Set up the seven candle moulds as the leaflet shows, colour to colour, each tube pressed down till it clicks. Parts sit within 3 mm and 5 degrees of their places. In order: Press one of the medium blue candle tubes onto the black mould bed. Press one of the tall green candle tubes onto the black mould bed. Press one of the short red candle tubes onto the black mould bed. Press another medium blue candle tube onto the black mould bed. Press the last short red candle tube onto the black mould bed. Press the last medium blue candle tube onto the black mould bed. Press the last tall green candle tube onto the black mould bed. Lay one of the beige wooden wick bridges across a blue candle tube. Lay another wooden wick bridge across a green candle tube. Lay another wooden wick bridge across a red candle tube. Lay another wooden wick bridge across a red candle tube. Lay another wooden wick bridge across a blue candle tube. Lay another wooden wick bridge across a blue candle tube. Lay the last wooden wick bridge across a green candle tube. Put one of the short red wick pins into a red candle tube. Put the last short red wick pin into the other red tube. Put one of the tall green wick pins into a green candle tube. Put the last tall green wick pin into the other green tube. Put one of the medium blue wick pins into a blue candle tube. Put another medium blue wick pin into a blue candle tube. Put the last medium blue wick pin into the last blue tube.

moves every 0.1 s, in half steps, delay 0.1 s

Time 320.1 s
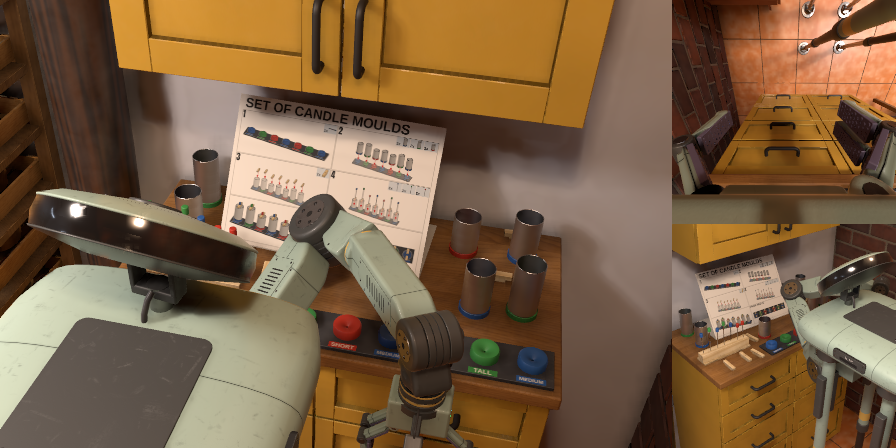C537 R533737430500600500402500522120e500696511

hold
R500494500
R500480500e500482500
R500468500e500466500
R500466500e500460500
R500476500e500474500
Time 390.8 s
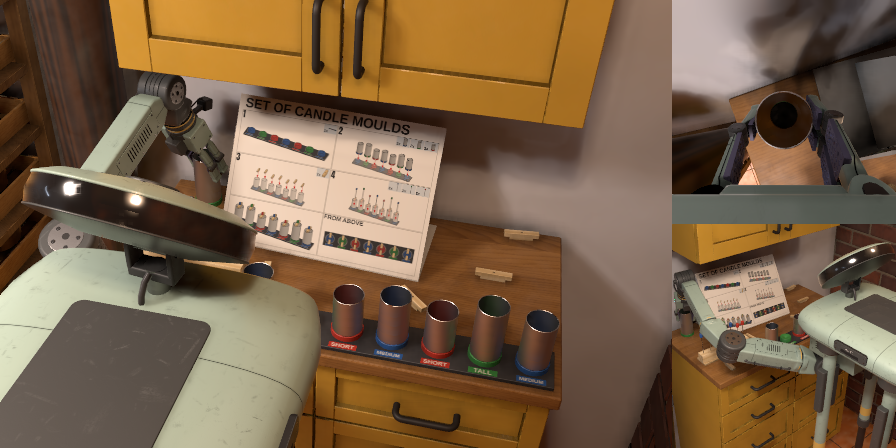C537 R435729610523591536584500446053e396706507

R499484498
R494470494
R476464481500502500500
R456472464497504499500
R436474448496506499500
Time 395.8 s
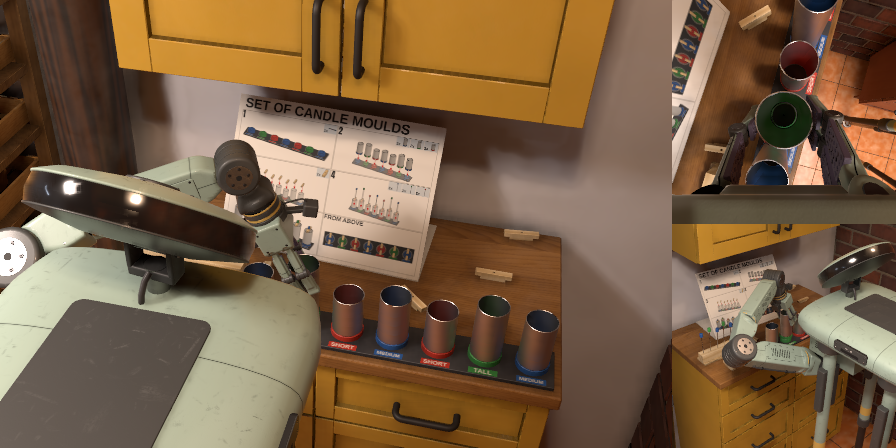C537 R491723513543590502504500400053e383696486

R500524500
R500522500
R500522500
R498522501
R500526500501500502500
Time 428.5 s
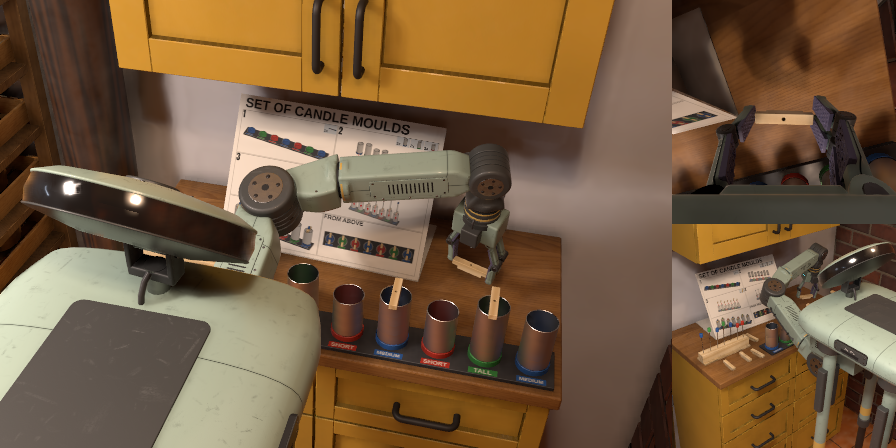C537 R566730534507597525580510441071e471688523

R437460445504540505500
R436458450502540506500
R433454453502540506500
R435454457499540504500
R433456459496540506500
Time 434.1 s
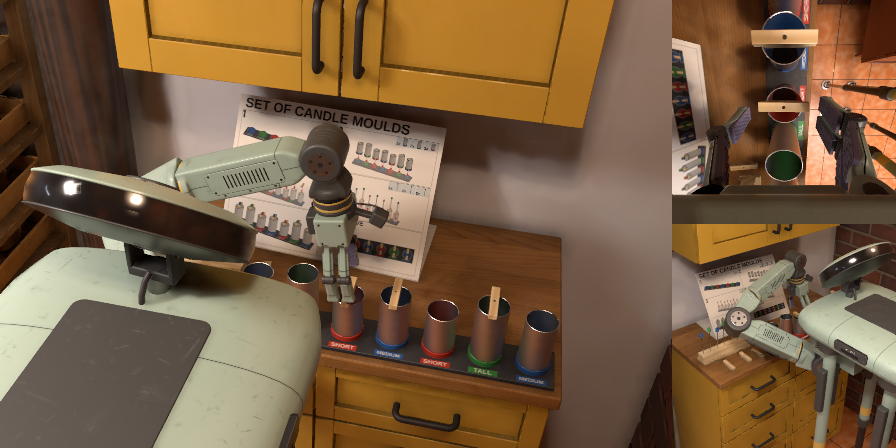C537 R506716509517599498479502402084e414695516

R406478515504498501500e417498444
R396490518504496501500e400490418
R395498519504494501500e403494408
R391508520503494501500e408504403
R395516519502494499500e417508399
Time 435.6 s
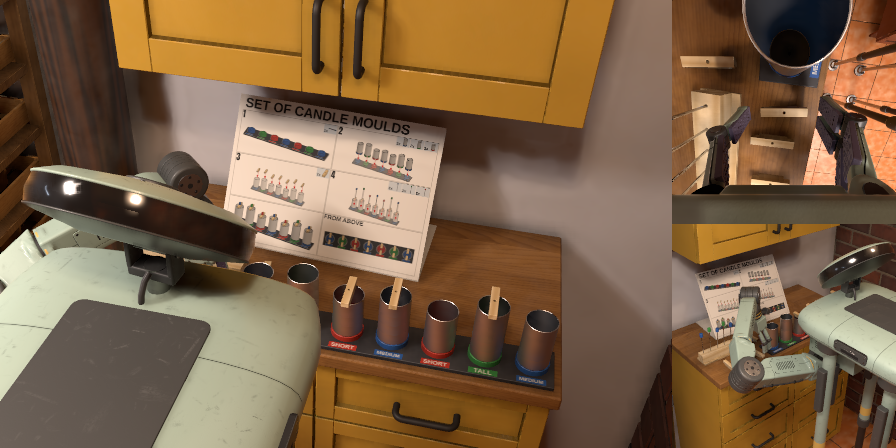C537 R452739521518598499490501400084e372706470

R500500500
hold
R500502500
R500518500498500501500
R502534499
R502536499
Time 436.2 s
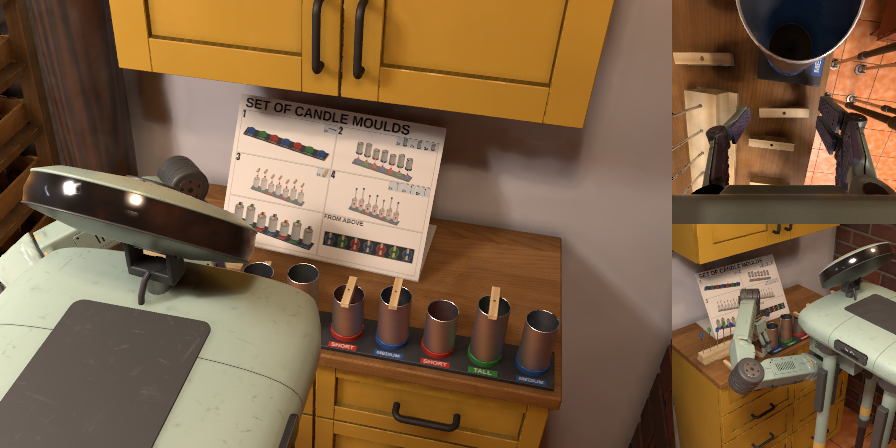C537 R452743521517598498490500400084e372708470

R499530498
R499516498
hold
hold
R500500500500500500474
hold
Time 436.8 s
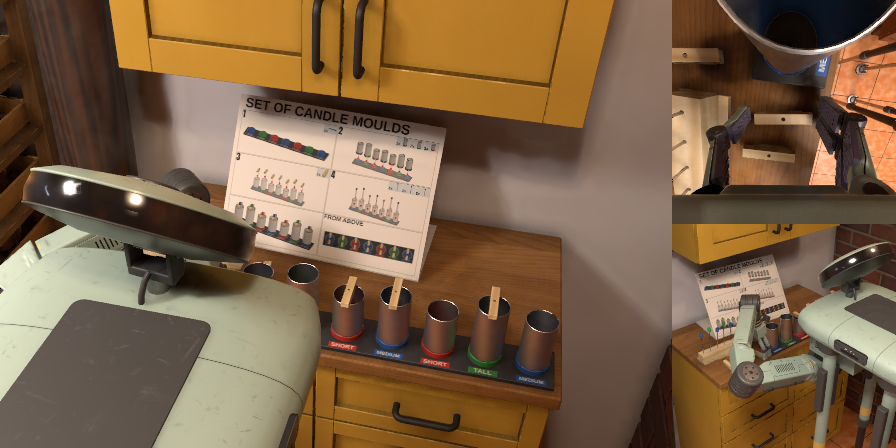C537 R452747520517598498490500400084e371710470

hold
hold
hold
hold
hold
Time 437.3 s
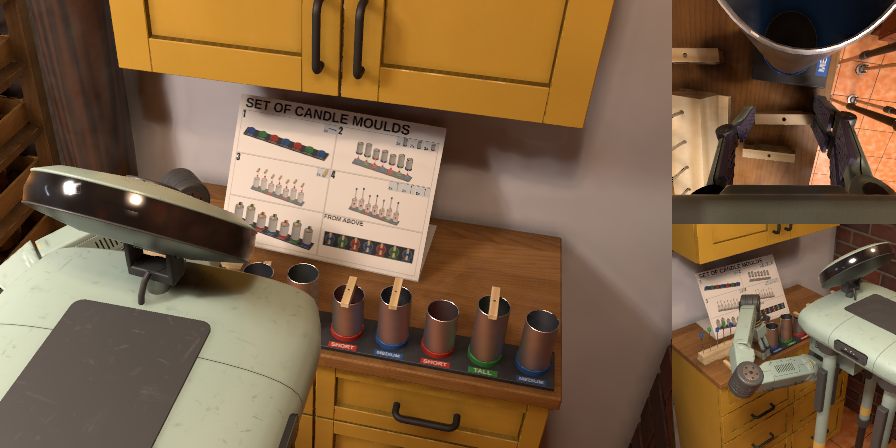C537 R452747520517598498490500400071e371710470

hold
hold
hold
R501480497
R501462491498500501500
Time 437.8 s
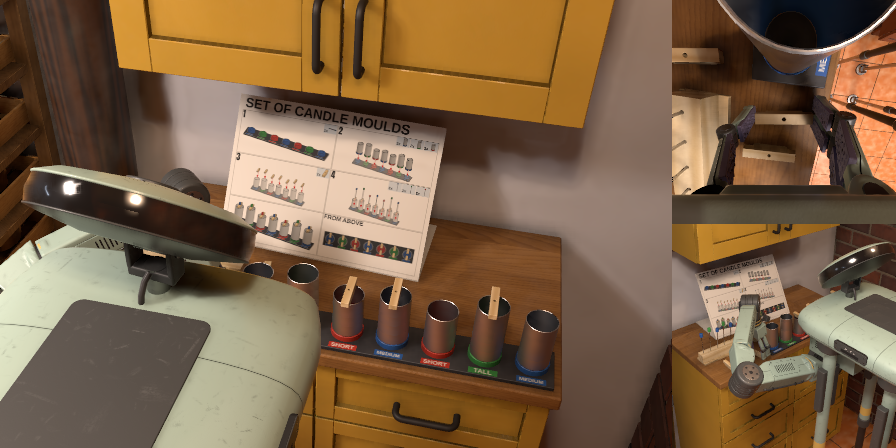C537 R452746520517598498490500400071e371710470

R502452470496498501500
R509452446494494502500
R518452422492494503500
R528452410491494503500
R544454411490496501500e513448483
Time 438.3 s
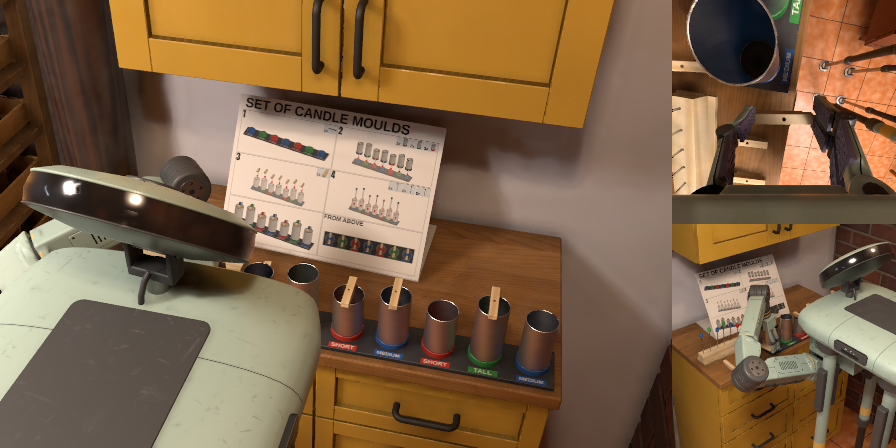C537 R454734508515599495494496400072e372703466

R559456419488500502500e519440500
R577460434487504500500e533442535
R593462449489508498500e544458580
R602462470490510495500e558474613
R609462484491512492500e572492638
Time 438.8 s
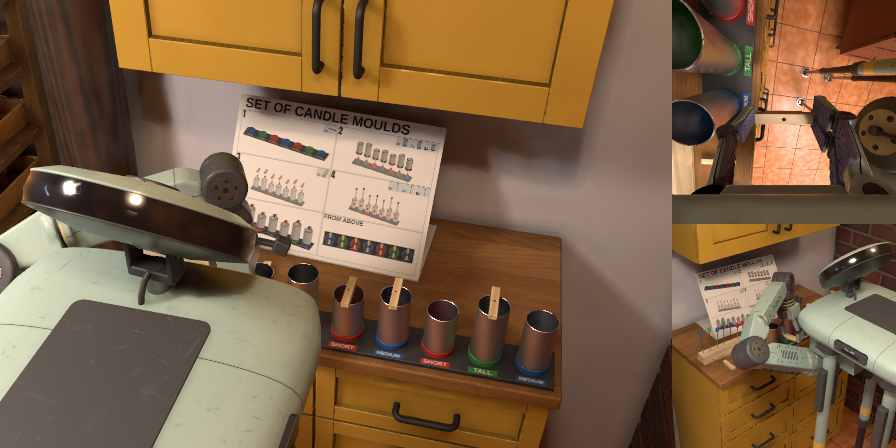C537 R475722489514598486491487401071e382687478

R611464496493512492500e586498635
R613466504495514491500e598500627
R612468512497514491500e603504611
R610470519498514488500e608510599
R614474524501512489500e616516591
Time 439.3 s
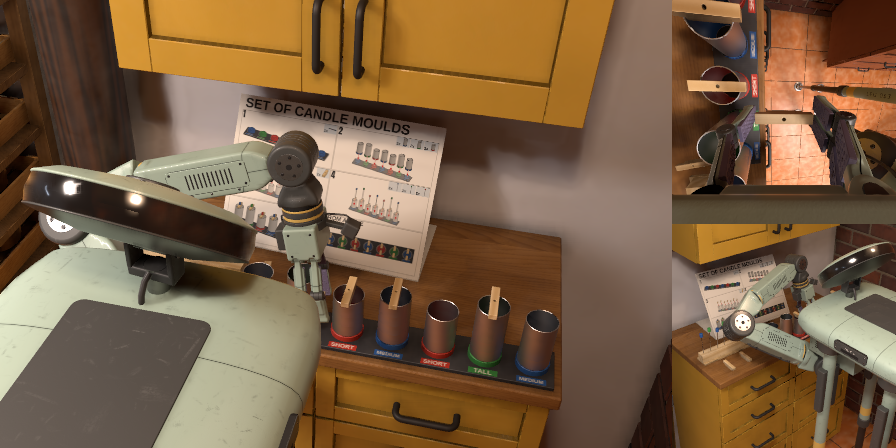C537 R504713491519596479478483404071e408687508

R615480526503510490500e612502567
R615490526506506494500e613498552
R614500524509502497500e614498542
R613516521513498500500e616506536
R610528518516496503500e612504525
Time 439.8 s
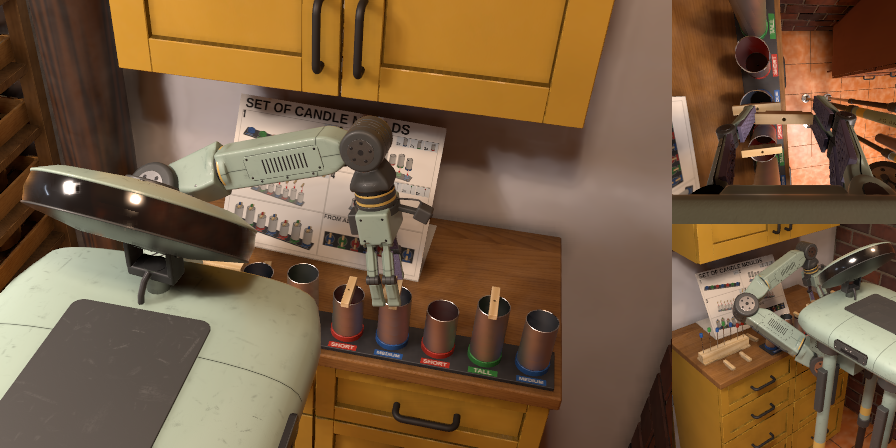C537 R530711496520596482472488405071e432687521

R594536514516494503500e596504516
R575536510516492503500e582512512
R553532507511492502500e560512507
R536526507510494503500e539504502
R519516506
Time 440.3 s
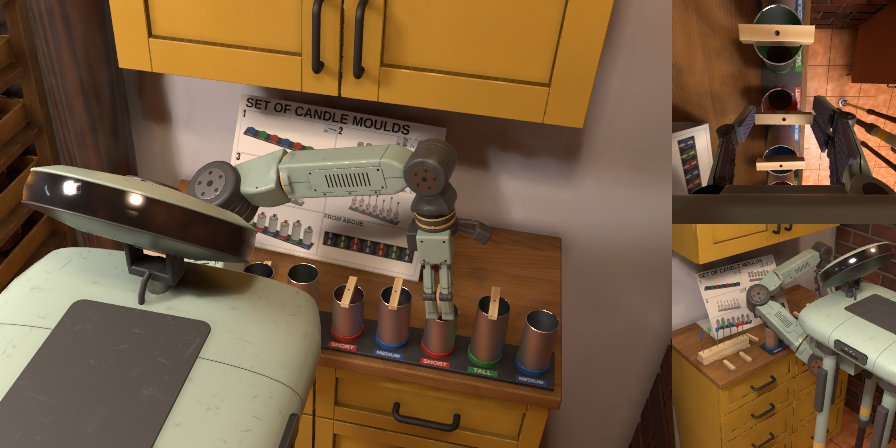C537 R551720499517598495478499402071e459689525

hold
hold
hold
hold
R500504500
R500508500
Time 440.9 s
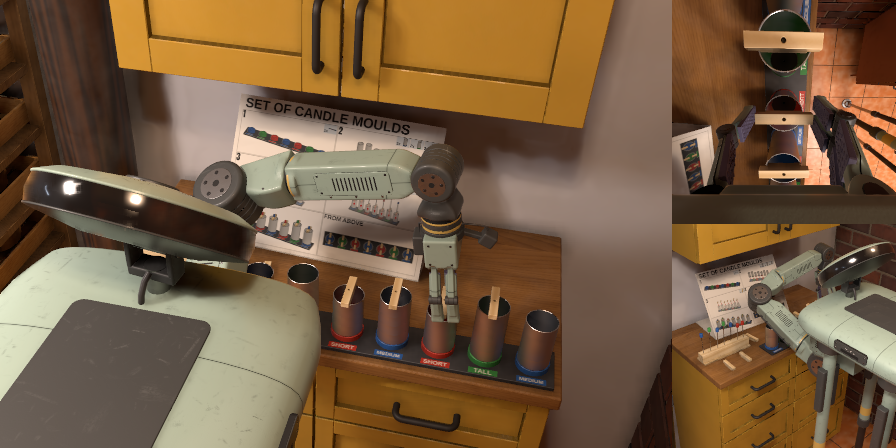C537 R552720499517599496479500402071e459689525

R500512500
R500512500
R500510500
R500508500
R500506500
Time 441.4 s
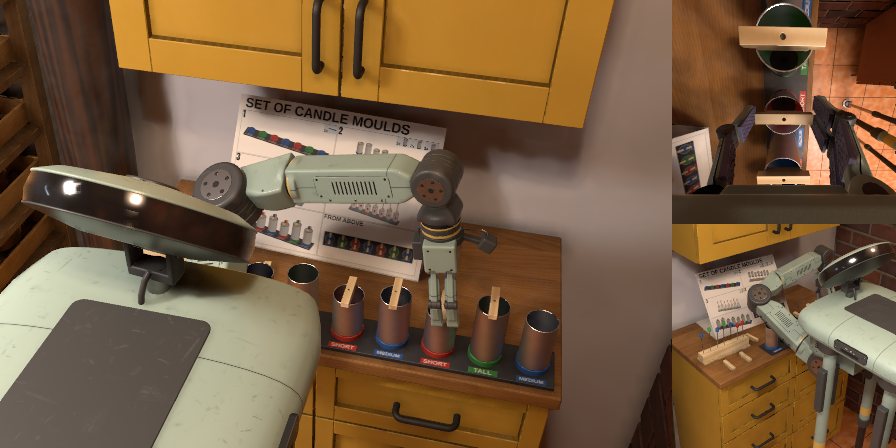C537 R552723499517599496478500402071e459690525

hold
hold
hold
R500500500500500500510
R500500500500500500509
hold
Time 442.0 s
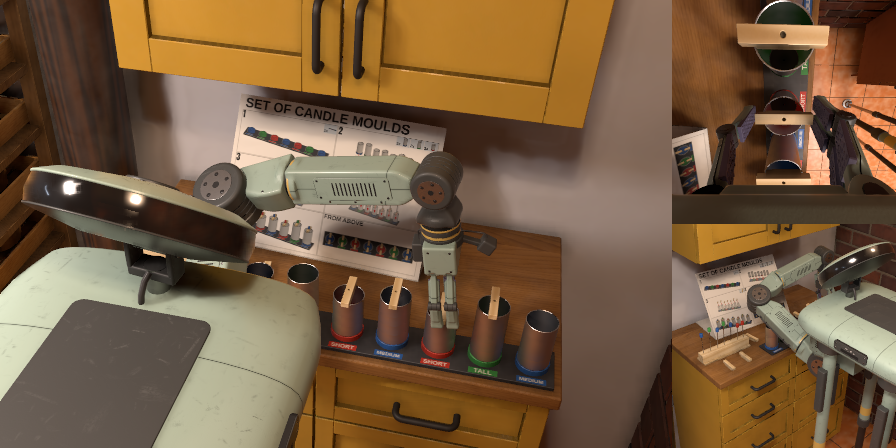C537 R552724499517599496479500402071e459691525

hold
hold
hold
R496482501
R491464503502496499460
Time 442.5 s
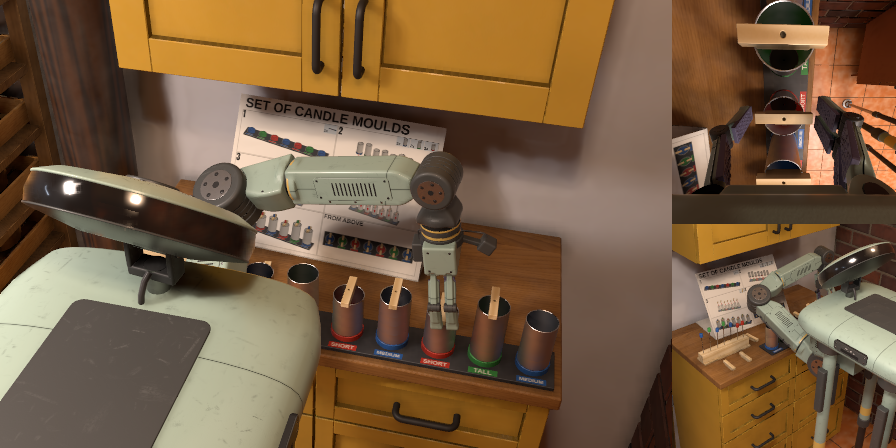C537 R552723499517599496479500402080e459691525

R480456509502486499460
R466462518504474499460
R454470526506468500460
R446476529506464500460e453492493
R443480532506462498500e454510501
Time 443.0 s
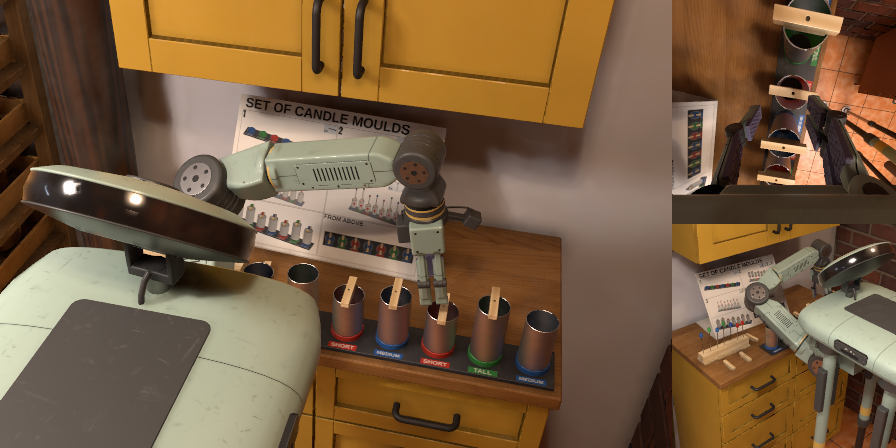C537 R542713504518598504501504400049e449685522

R442486535505460496500e448508497
R443492536505460496500
R441496537506460498500
R440500540504462499500
R436506543503462497500
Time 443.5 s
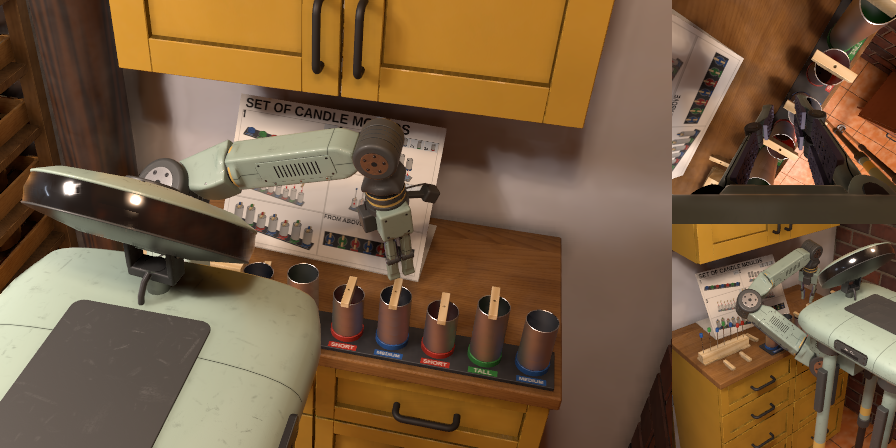C537 R528711513518597514533508406027e437685520

R436510541501462496500
R434514542501460496500
R434520542499460498500
R432524542497460499500
R430528543497462497500e442524480
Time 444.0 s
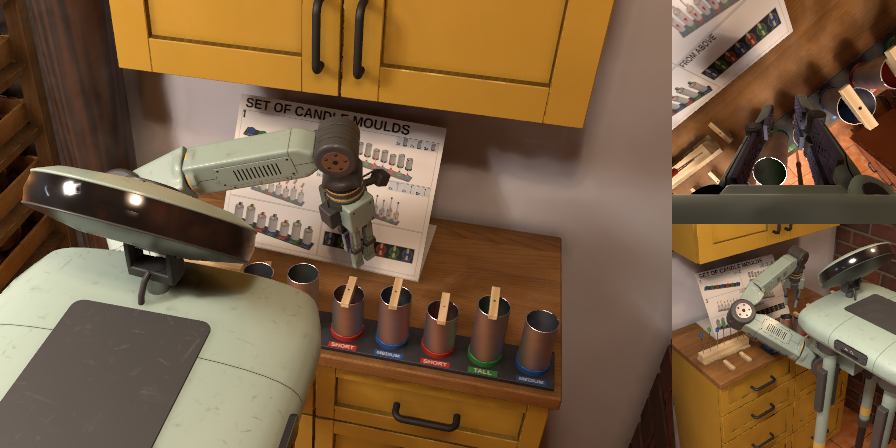C537 R512715524515597520564506423027e419687515

R428530542495462498500
R429534539495462498500
R428538537496460499500e445508462
R429542535494460500500e448504461
R431542532494462500500
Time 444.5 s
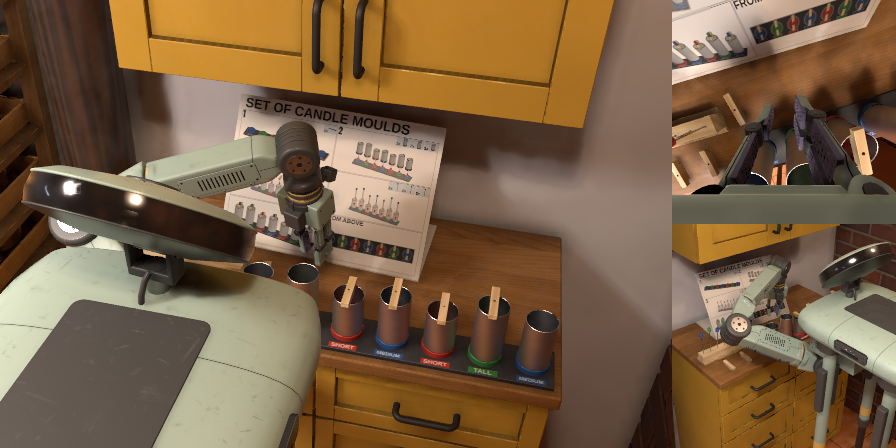C537 R493724534510597521587502450027e403692508

R430544530494462500500
R429544528494462502500
R439536525496468501500
R448532522496472501500
R461524515498478501500
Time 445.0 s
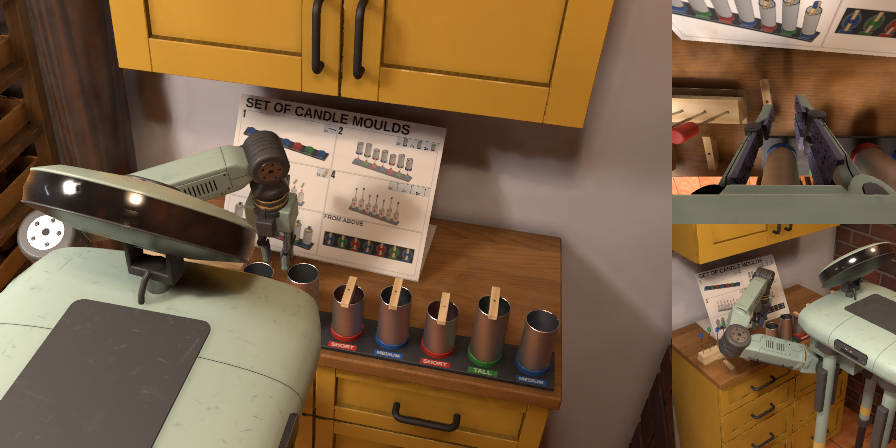C537 R474735543503598517599500483027e391697499

R474516511498486501500
R485508505500492500500
hold
R500500500
hold
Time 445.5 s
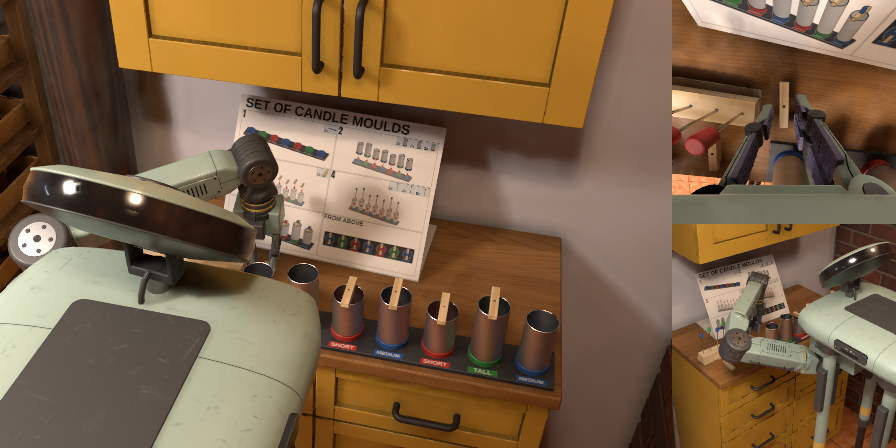C537 R471738544502598517600500490027e389698497

hold
hold
R500516500
R500534500500502500500
R500540500
R500530500
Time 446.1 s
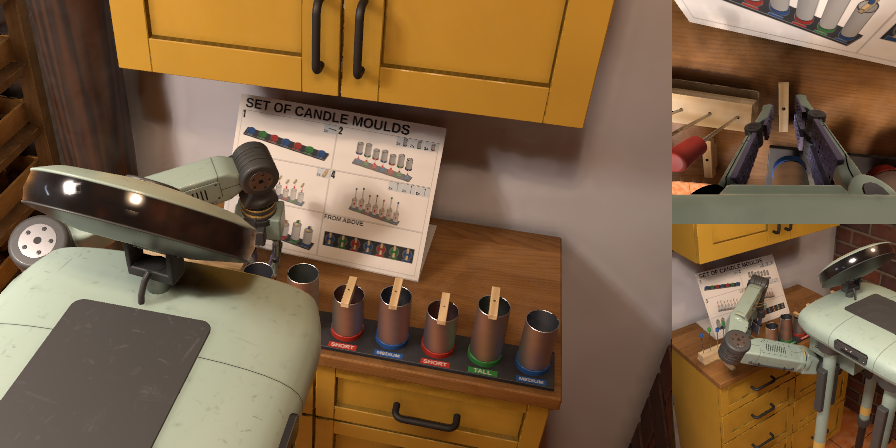C537 R471742544502599517599500489027e389699497

R500516500
hold
hold
R500500500500500500480
hold
hold
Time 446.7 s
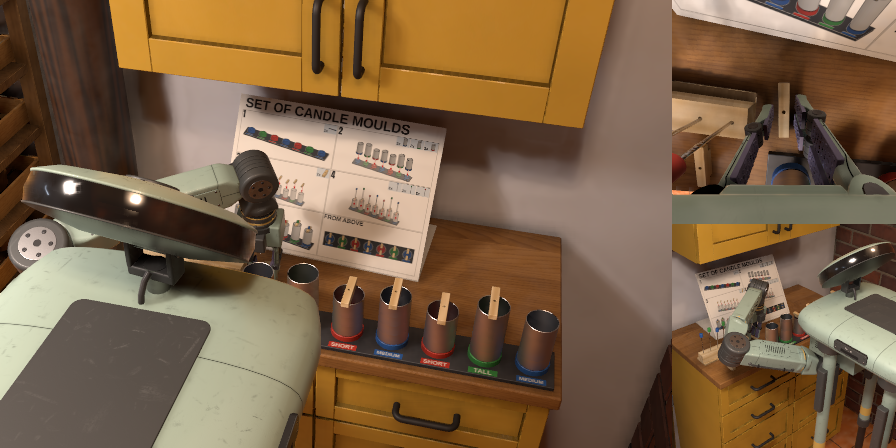C537 R471745544502598517599500489026e388701497

hold
hold
hold
hold
hold
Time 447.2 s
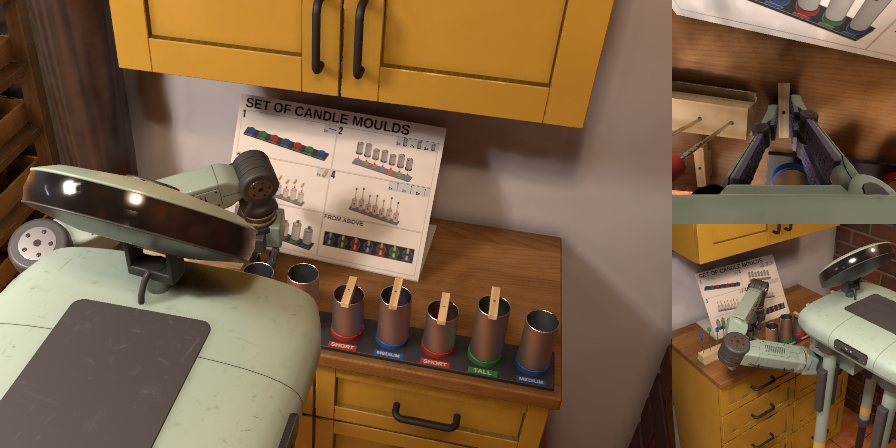C537 R471745544502598517599500489014e388701497

hold
hold
R502480499
R503458497
R505434490504502501500
R504418482508504499500
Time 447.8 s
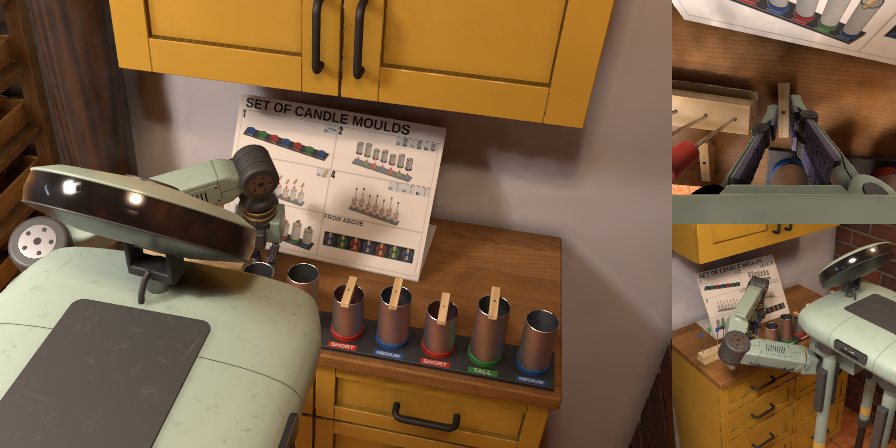C537 R471741544502598517599500489014e389699497

R498406475510504499500e499468479
R491404474510506499500
R491414467506506500500
R494432458500506500500
R498454446496504501500
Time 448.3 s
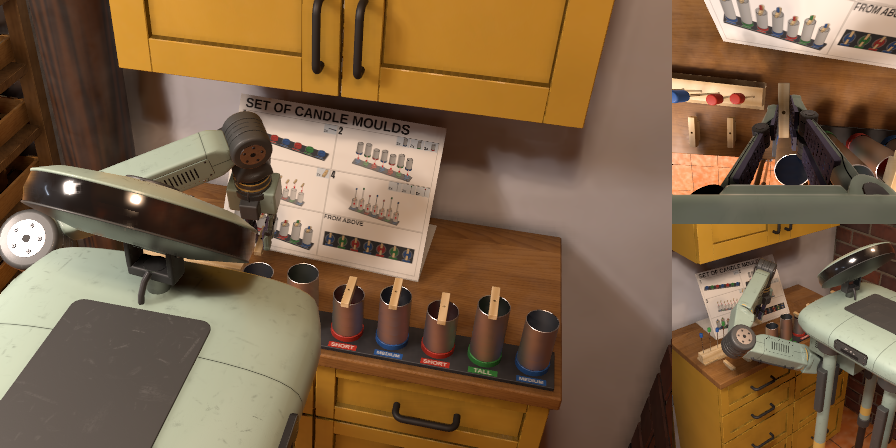C537 R470718537504597525599500485014e389690491

R500476439492504501500
R502496432490506501500
R503514435490506501500
R503522446491504503500
R502520461492504503500
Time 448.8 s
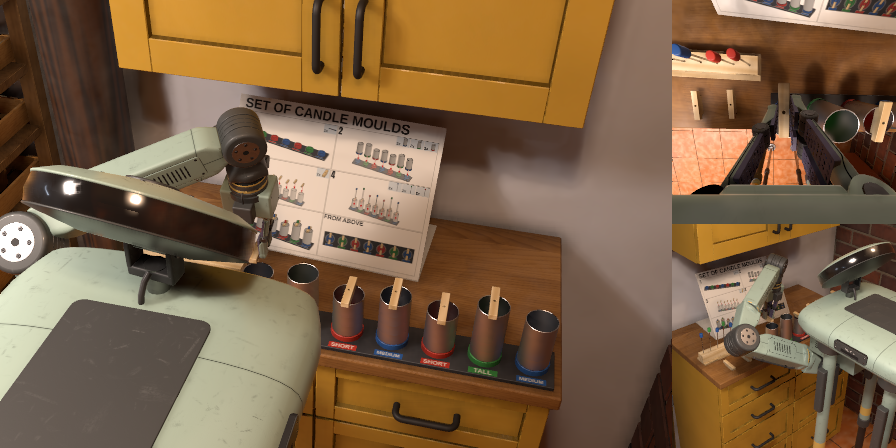C537 R470712522504598520598500480014e387688487

R500510481
R500504494
hold
hold
R500504500
